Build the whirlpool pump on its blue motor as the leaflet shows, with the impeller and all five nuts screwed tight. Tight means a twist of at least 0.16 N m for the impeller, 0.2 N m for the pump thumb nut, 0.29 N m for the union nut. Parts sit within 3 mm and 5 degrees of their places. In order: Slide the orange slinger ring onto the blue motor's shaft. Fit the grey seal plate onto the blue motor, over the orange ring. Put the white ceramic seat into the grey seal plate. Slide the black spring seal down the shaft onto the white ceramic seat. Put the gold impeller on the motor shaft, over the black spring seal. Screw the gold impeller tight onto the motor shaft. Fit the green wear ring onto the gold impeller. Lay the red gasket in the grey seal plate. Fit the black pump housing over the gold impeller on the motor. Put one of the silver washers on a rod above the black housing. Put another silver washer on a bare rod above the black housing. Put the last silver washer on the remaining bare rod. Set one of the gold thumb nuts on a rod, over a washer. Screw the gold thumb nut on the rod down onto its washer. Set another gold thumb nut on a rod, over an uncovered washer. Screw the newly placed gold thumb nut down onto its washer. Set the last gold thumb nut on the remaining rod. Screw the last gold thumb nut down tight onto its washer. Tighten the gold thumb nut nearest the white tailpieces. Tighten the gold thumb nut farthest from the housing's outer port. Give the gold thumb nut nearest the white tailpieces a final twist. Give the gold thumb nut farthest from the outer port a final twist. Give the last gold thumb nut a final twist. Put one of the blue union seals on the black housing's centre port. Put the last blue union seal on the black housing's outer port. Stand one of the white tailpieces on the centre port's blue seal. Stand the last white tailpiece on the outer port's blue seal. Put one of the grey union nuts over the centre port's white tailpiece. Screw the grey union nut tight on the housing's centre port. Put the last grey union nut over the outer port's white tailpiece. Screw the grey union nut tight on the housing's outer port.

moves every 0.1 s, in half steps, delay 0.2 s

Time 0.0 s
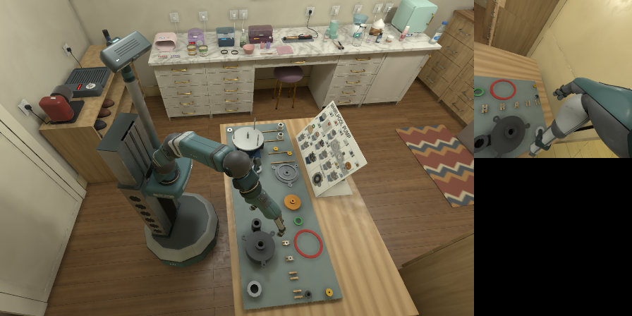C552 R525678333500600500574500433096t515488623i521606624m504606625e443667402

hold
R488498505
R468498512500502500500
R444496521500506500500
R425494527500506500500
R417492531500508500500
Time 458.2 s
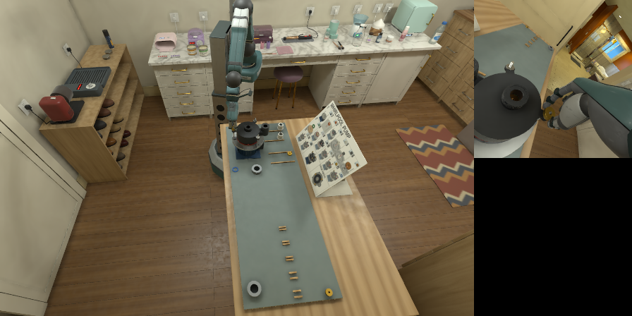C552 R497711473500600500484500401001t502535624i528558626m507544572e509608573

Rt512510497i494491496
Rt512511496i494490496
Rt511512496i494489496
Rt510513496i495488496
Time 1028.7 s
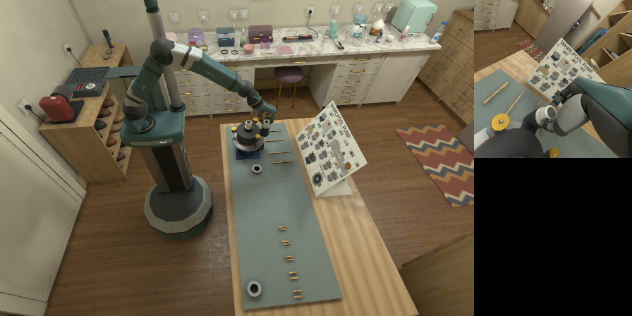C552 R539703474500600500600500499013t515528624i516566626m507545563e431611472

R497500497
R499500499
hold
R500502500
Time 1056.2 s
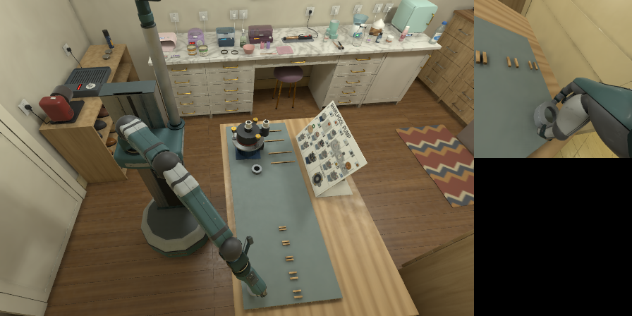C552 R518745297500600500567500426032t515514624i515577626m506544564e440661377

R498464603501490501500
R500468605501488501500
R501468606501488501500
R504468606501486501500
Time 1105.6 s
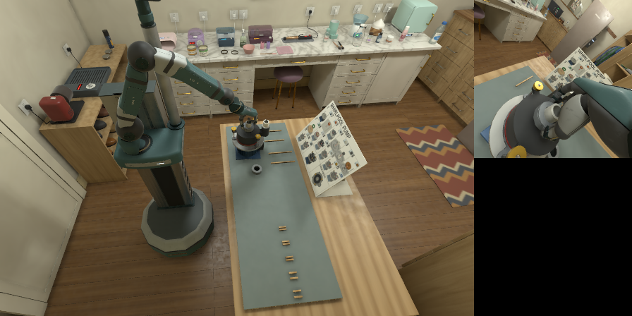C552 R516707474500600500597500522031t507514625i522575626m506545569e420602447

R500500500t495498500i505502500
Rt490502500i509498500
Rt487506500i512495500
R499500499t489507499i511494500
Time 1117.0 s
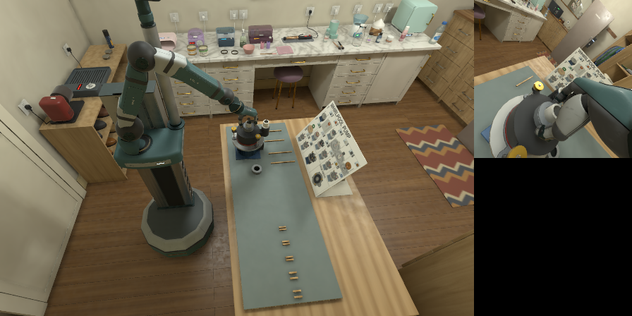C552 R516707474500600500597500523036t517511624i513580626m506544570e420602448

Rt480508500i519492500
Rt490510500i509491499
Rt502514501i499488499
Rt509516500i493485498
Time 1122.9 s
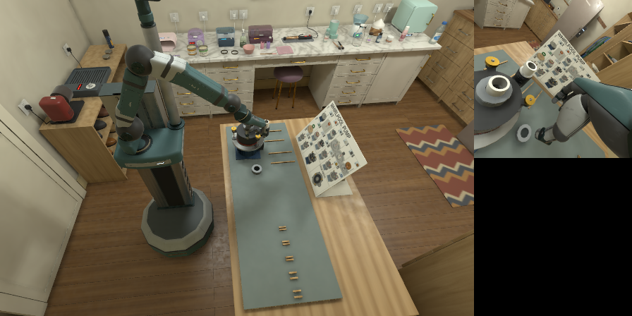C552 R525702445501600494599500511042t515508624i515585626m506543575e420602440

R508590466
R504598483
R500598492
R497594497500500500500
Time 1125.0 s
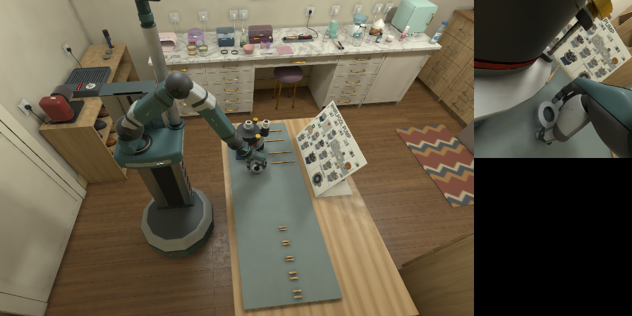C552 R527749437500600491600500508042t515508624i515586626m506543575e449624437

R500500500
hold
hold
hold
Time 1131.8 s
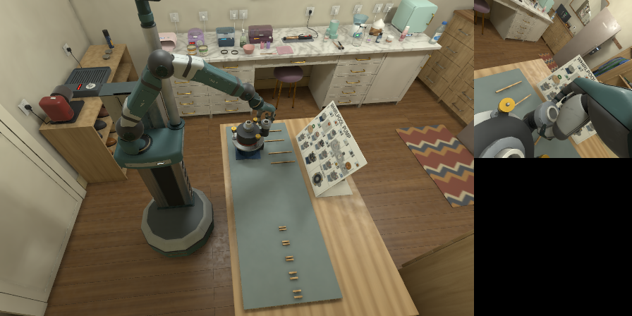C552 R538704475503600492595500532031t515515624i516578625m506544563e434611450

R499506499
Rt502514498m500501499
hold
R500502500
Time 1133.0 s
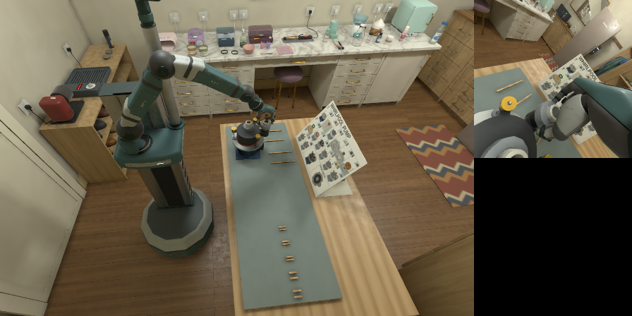C552 R538706475503600492595500532035t516513624i515581625m506545562e435612450

Rt500499500m500499506
Rt499500500m500500506
Rm500500506
Rm500499505
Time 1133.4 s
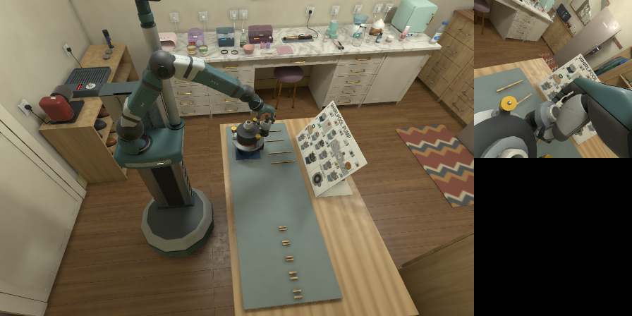C552 R538706475503600492595500532039t516510624i515583625m506544567e435612450

Rm500499504
hold
R499498499500502500500m500500501
R500498497504506502500m500500501
R500498497507510502500
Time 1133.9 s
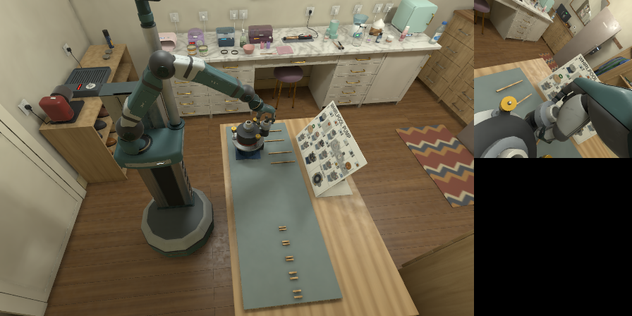C552 R538706475503600492595500532039t515510624i515583625m506543573e435612450

R500498497510514502500
R500498497510514502500
R500498497507510502500
R499500499504506502500
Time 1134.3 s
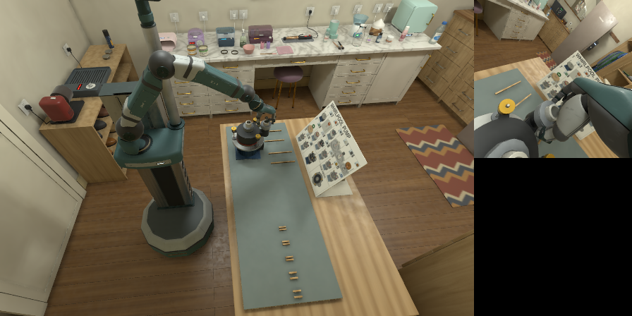C552 R538706474501600495596500527039t515510624i515583625m506543574e434611450

hold
hold
hold
Rt500505500i500495500
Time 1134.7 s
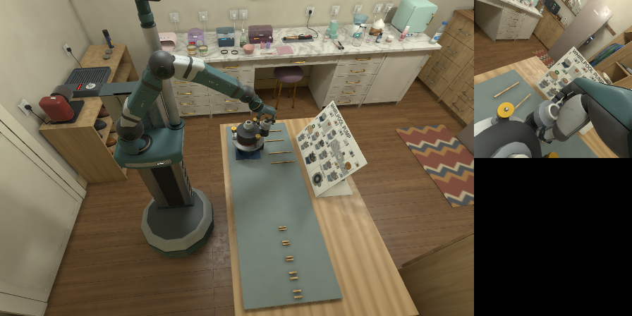C552 R538706474500600500598500520039t515510624i515583625m506543574e434611449

hold
Rt500505500i500495500
Rt500504500i499500500
Rt500499500i500499500
Rt500504500i500494500m500500499
Rt501508499i501489499m500500497
Rt501511499i501487498
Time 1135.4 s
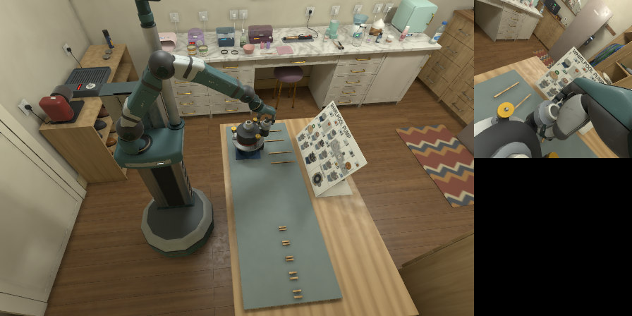C552 R538706474500600500598500520033t515514624i515580626m506543574e434611449

Rt501511499m500500497
Rt500513498i501487498m500500497
Rm500500497
Rm500500497
hold
Rt501512499m500500497
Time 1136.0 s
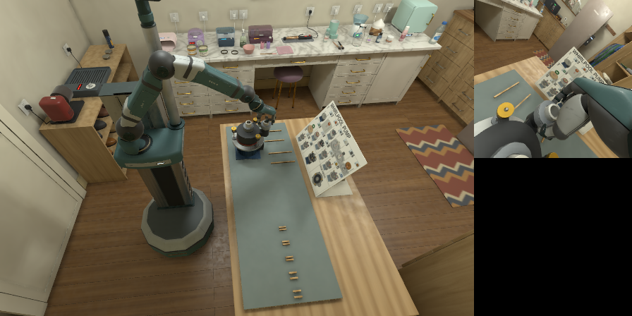C552 R538706474500600500598500520030t515516624i515578625m506544569e435611449

hold
Rm500500497
hold
hold
Rm500501498
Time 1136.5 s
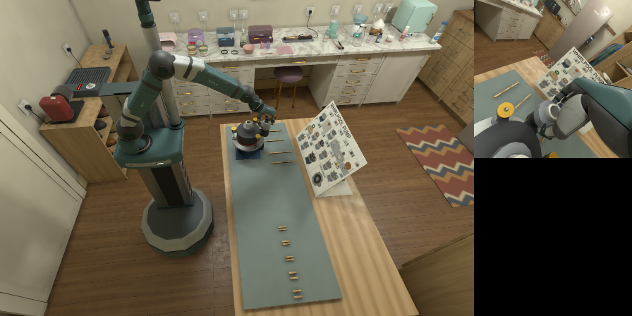C552 R538706474500600500598500520031t515516624i515578625m506544565e434611449

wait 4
Rt500506499i500494499m500500501
Rt500496500i500504500m500500502
Rt498495500i502504500m500500503
Rt491497500i509502500m500500503
Rt483502500i516498500
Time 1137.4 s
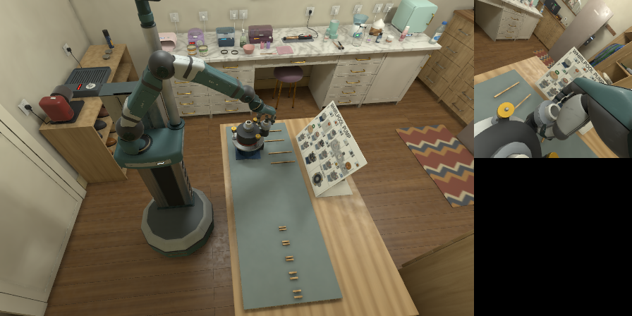C552 R538706474499600500598501520032t515515624i515580625m506545563e435611449

Rt480507500i519493500m500500502
Rt486509500i514492500
Rt496511500i505490499m500500502
Rt505514501i496487499
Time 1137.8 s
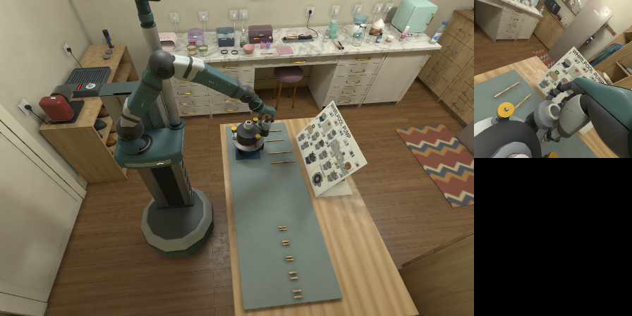C552 R538706474500600500598500520031t496515624i533578625m506545567e434611449

Rt509515500i493486498
Rt511510501i493489499
Rt511509500i492490498
Rt512508500i491491498
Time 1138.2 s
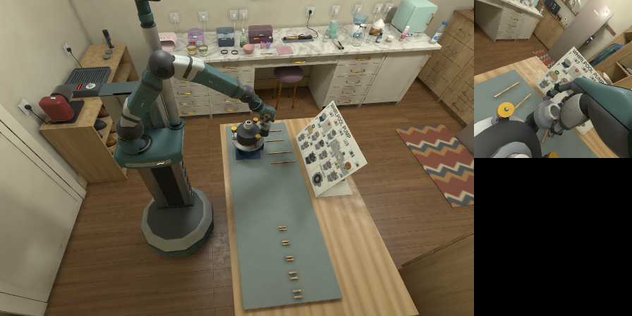C552 R538706474500600500598500520020t495523625i535571625m506545568e434611449

Rt513509499i490491497m500500501
Rt515510498i490491497
Rt516511498i490490497
Rt515512498i490489498
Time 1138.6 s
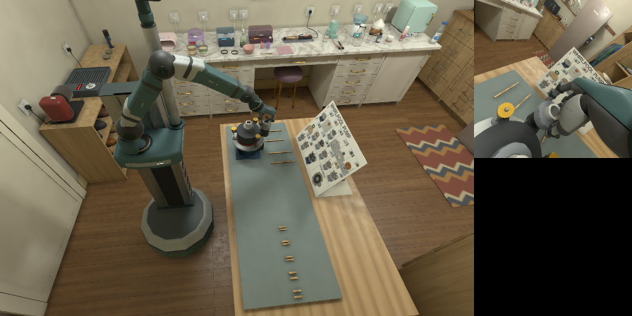C552 R538706474500600500598500520026t501519625i529575625m506544569e434611449

Rt514513498i491488498
Rt511514498
Rt505499499i496501500
Rt502496499i498504500
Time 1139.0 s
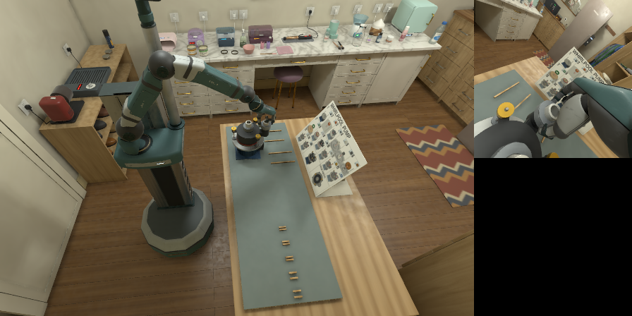C552 R538706474500600500598500520031t514516625i516578625m506545569e434611449

Rt500495499i499504500
Rt494497500i506503500
Rt485501500i515499500
Rt478506500i521495500
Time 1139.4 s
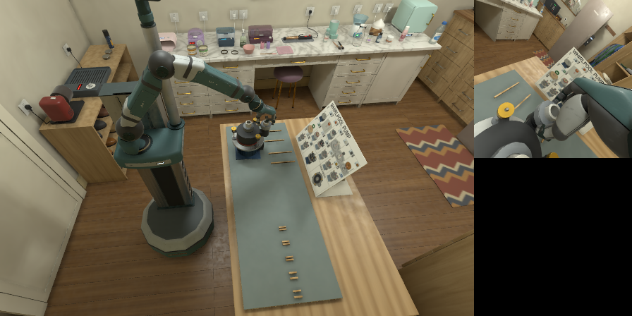C552 R538706474500600500598500520037t517512624i513582625m506545569e434611449

Rt480508499i519492500
Rt490510500i509491500
Rt501513501i499488499
Rt508515501i493486498
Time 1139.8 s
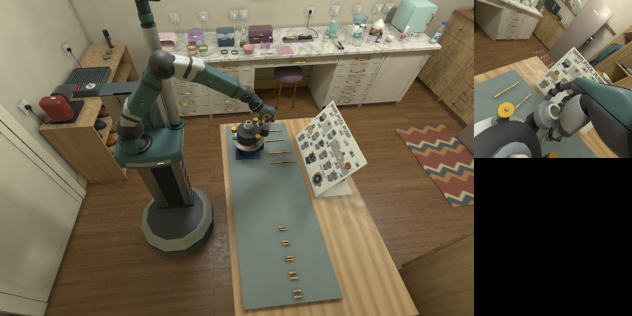C552 R538706474500600500598500520029t494517624i536577625m506545569e434611449

Rt511511501i493488498
Rt511509500i493490498
Rt512508500i492490498
Rt513509500i491491498
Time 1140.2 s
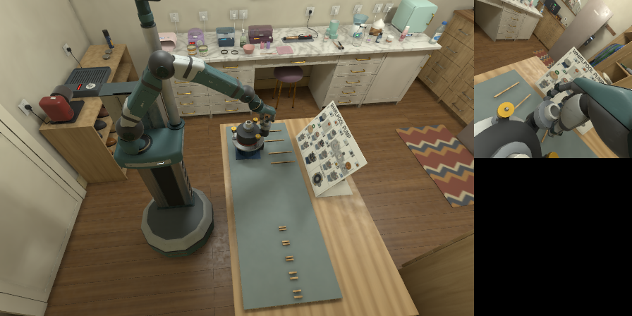C552 R538706474500600500598500520020t495523625i535572625m506545569e434611449

Rt514509499i490491498
Rt515510498i489490497
Rt516511498i489489498
Rt515513498i491488498
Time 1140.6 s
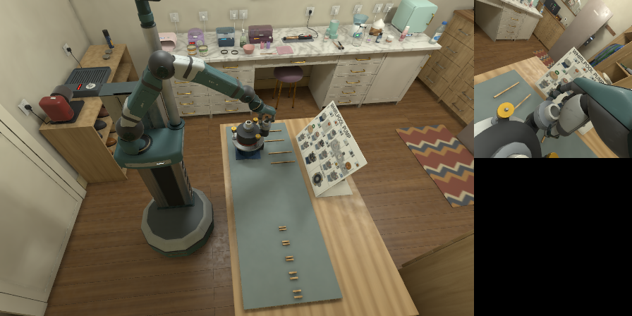C552 R538706474500600500598500520027t502518625i527576626m506545569e434611449

Rt513514497i494487498
Rt506500500i495500500
Rt503497499i497503500
Rt502496500i499504500
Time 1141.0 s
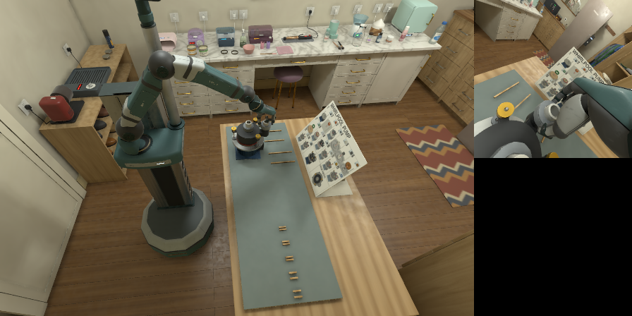C552 R538706474500600500598500520031t516516625i515579625m506545569e434611449

Rt498497500i503503500
Rt489499500i511501500
Rt480503500i519496500
Rt478508499i521492500
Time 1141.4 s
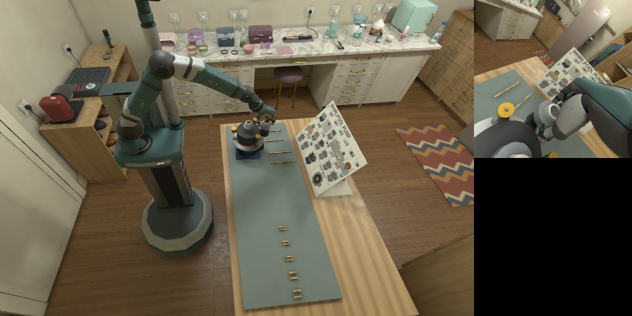C552 R538706474500600500598500520037t516512625i515583625m506545569e434611449

Rt485509499i513491499
Rt497512500i503489499
Rt506514501i495487499
R500500500t509515500i493486498
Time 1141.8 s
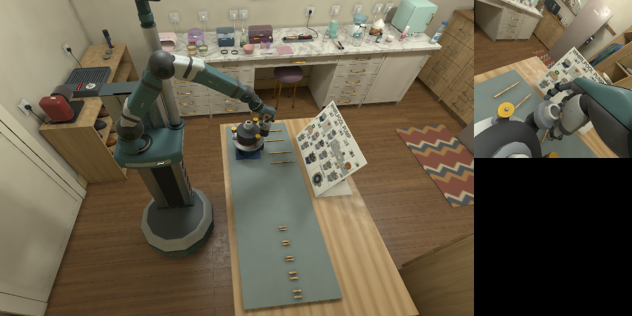C552 R538706474500600500598500520026t493519624i537574625m506545569e434611449

Rt511510501i493489498
Rt511509501i492490498
Rt513508500i491491498
Rt514509499i490491497
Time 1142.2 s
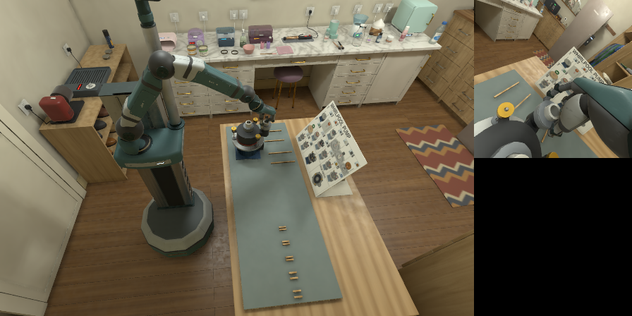C552 R538706474500600500598500520021t496522625i535571625m506545569e435611449

Rt515510498i489491497
Rt516511498i489490498
Rt515512498i490489498
Rt513514497i491488498
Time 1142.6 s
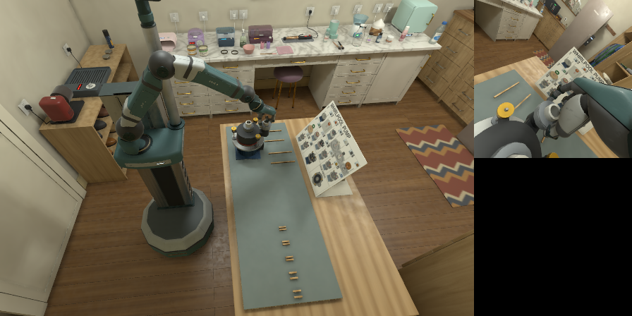C552 R538706474500600500598500520028t505517625i525576625m506545569e435611449

Rt510515497
Rt504499500i497502500
Rt502496500i499505500
Rt499495500i500505500
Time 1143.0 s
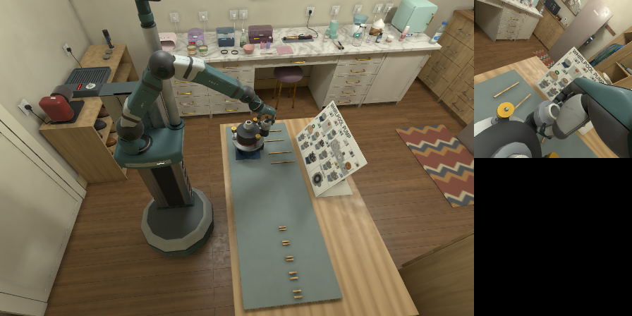C552 R538706474500600500598500520031t517516625i513578625m506545569e435611449

Rt492497500i507502500
Rt483501500i516498500
Rt478507500i521493500
Rt482509499i517491500
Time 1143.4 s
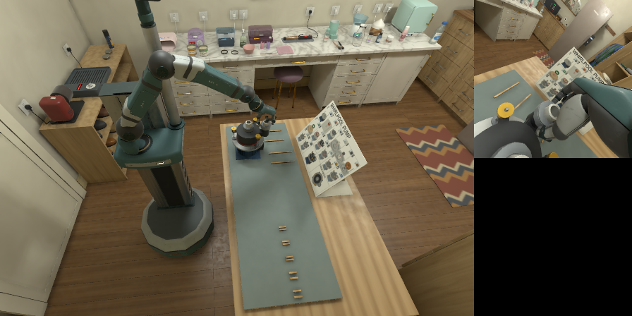C552 R538706474500600500598500520038t515511625i515583625m506545569e434611449

Rt493511500i508490500
Rt503514500i498488499
Rt508515500i493486498
Rt511511501i493489498
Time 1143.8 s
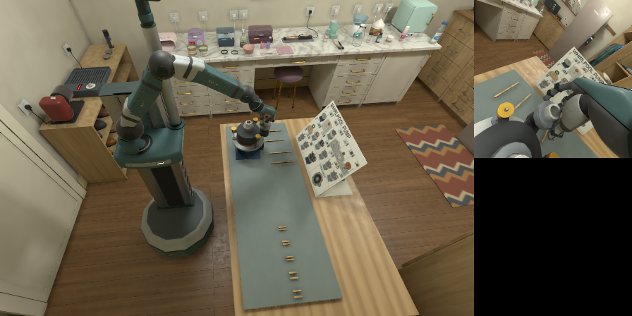C552 R538706474500600500598500520023t493521624i536572625m506545569e435611449

R500500500t511509501i493490498
Rt513509500i492491498
Rt514509499i491491497
Rt515509498i489491497
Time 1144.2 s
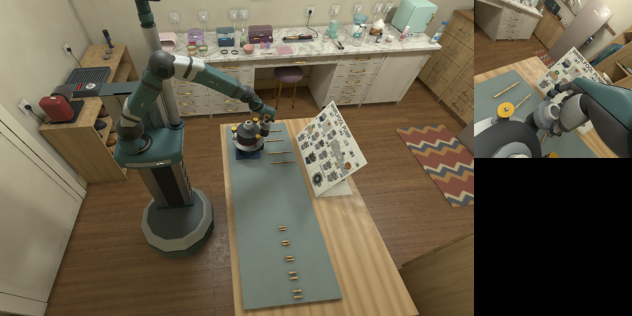C552 R538706474500600500598500520021t496522625i534572625m506545569e435611449

Rt516510498i489490497
Rt515512498i489489498
Rt514513498i491488498
Rt512515498
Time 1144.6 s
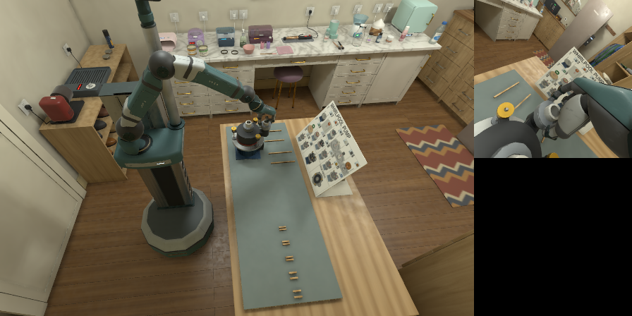C552 R538706474500600500598500520029t505517625i525576625m506545569e435611449

Rt506500499i496501500
Rt503497499i498503500
Rt502496499i499504500
Rt496497500i504503500
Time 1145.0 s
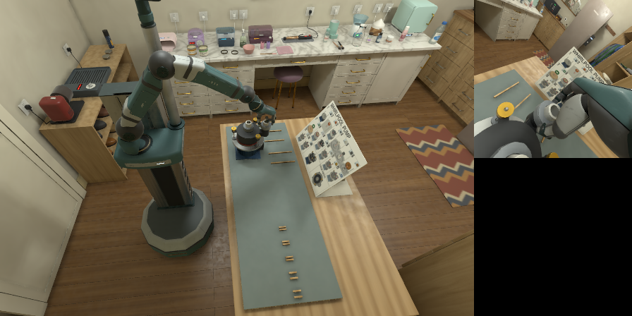C552 R538706474500600500598500520033t517515625i514579625m506545569e435611449

Rt486500500i512500500
Rt479504500i520496500
Rt479508500i520492500
Rt488509500i512491500
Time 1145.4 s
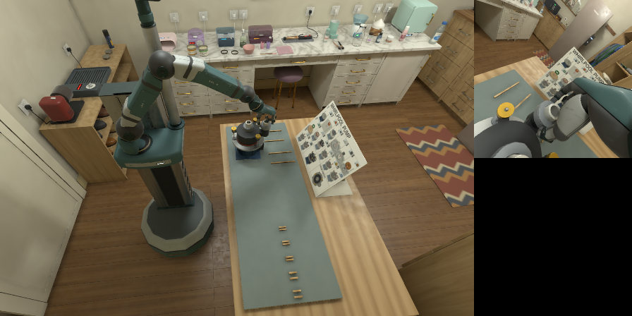C552 R538706474500600500598500520037t509512624i521582625m506545569e435611449

Rt499513501i501489500
Rt507515500i494486498
Rt509515500i493487498
Rt511510501i493489498
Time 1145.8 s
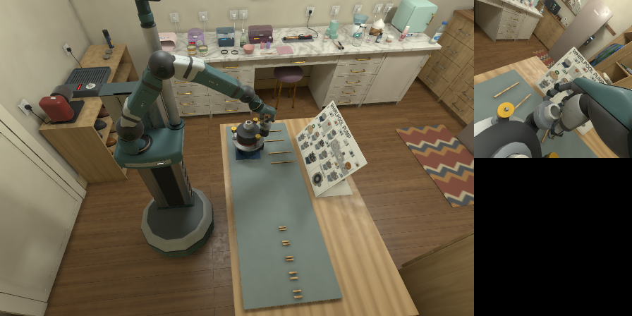C552 R538706474500600500598500520022t494521625i536572625m506545569e435611449

R500500500t511509500i492490498
Rt513509500i491491498
Rt514509499i489491498
Rt515510498i489491497
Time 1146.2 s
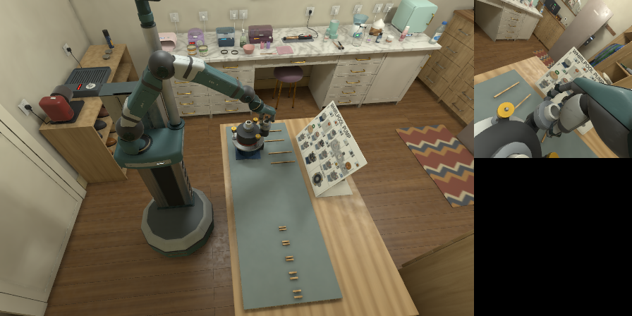C552 R538706474500600500598500520023t498521625i533572626m506545569e435611449

Rt515512497i489490497
Rt514513497i490488497
Rt513514497i493487498
hold
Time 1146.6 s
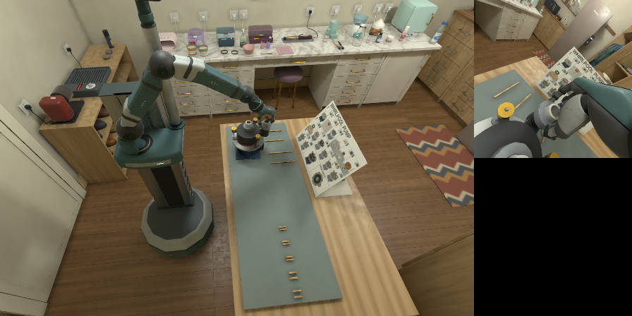C552 R538706474500600500598500520030t509516625i521577625m506545569e435611449

Rt503498500i497502500
Rt501495500i498505500
Rt498495500i501504500
Rt490498500i509502500
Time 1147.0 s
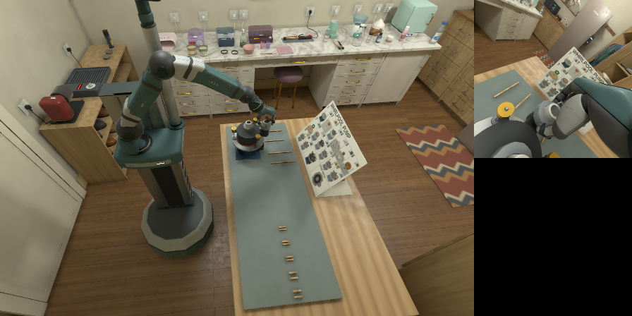C552 R538706474500600500598500520033t517515624i513580625m506545569e435611449

Rt482503500i518497500
Rt478508500i521493500
Rt484509499i515492500
Rt495511500i505490500
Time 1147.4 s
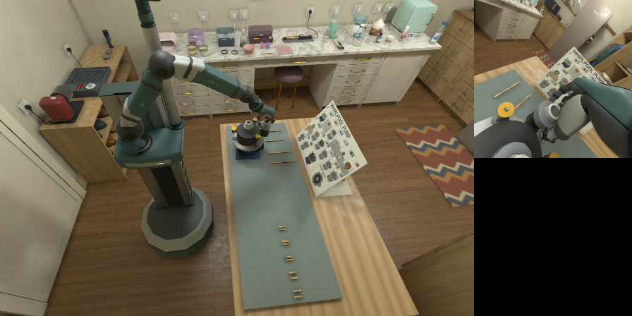C552 R538706474500600500598500520035t504513625i526581625m506545569e435611449

Rt505514501i497487499
Rt509515501i493486498
Rt511510501i493489498
Rt511509500
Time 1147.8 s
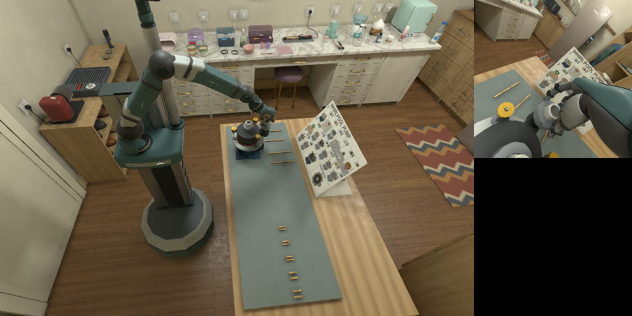C552 R538706474500600500598500520021t494522625i536571625m506545569e435611449

Rt512508500i491490498
Rt513509499i490491497
Rt515510498i489491497
R499500499t516511498i489490497
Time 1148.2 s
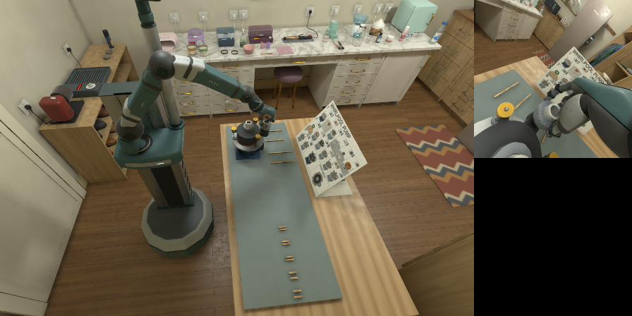C552 R538706474500600500598500520024t498520625i532573626m506545569e435611449

Rt516512498i490489498
Rt514513498i491487498
Rt511514497
Rt505499499i497501500
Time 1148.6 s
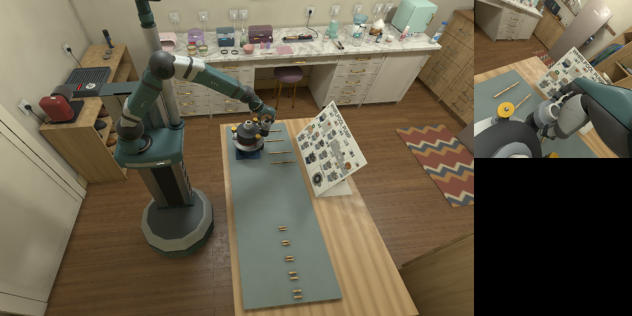C552 R538706474500600500598500520031t511516625i519578625m506545569e435611449

Rt502496499i499504500
Rt500496500i499504500
R500500500t494497500i505503500
Rt485500500i515499500
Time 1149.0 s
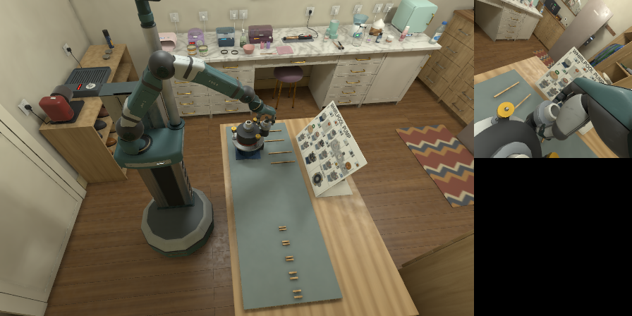C552 R538706474500600500598500520035t518513624i513581625m506545569e435611449

Rt478506500i521494500
Rt480508500i519492500
Rt490510500i509491500
Rt501513500i499488499
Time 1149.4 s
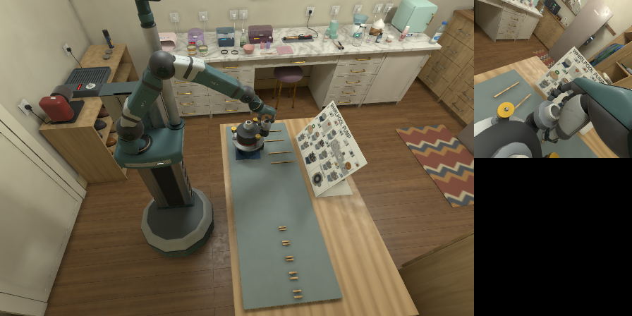C552 R538706474500600500598500520033t499514625i531579625m506545569e435611449

Rt508516501i493486498
Rt511512501
Rt511510501i493490498
Rt512510500i492490498
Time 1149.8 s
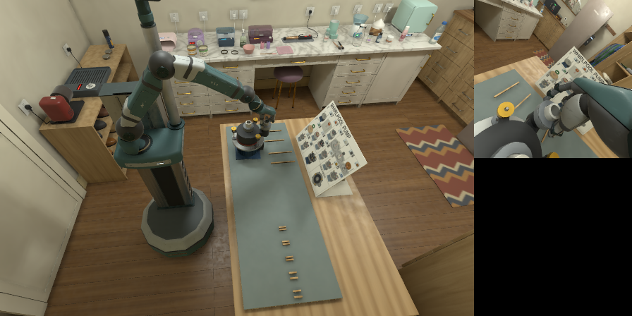C552 R538706474500600500598500520021t494522625i535571625m506545569e435611449

Rt513509499i491491497
Rt514510498i490491497
Rt515511498i489490498
Rt515512498i489490498
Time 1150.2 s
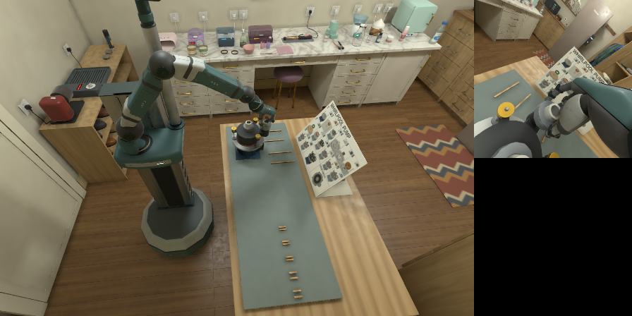C552 R538706474500600500598500520025t500519625i530574625m506545569e435611449

Rt514513498i490488498
R499498499t512514497
Rt506500499i495501500
Rt503498499i498503500
